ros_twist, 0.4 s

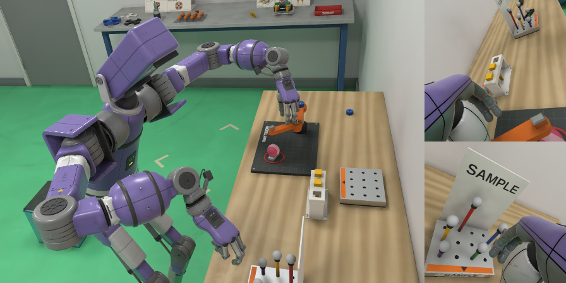R 533 -227 163, -1 0 -100, 97 -23 -1, 45, tips 15 17 125, 24 77 125, 6 77 126, -10 40 66. L 453 414 183, -2 -1 -100, -72 69 1, 44, tips 15 -17 124, 24 -76 126, 7 -77 125, -10 -40 65. Base. Camera 923 -820 970, -46 70 -55, 87 48 -12

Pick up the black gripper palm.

right_twist: {linear: {x: 0.158, y: -0.174, z: -0.053}, angular: {x: 0.00, y: 0.00, z: 0.00}}
right_gripper: {position: 0.045}
right_thumb: {thumb_x: 0.000, thumb_y: 0.000, thumb_z: 0.000}
right_index: {index_x: 0.000, index_y: 0.000, index_z: 0.000}
right_middle: {middle_x: 0.000, middle_y: 0.000, middle_z: 0.000}
right_ring: {ring_x: 0.000, ring_y: 0.000, ring_z: 0.000}
left_twist: {linear: {x: 0.000, y: 0.000, z: 0.002}, angular: {x: 0.01, y: -0.04, z: 0.00}}
left_gripper: {position: 0.044}
left_thumb: {thumb_x: 0.000, thumb_y: 0.000, thumb_z: 0.000}
left_index: {index_x: 0.000, index_y: 0.000, index_z: 0.000}
left_middle: {middle_x: 0.000, middle_y: 0.000, middle_z: 0.000}
left_ring: {ring_x: 0.000, ring_y: 0.000, ring_z: 0.000}
cmd_vel: {linear: {x: 0.000, y: 0.000}, angular: {z: 0.000}}
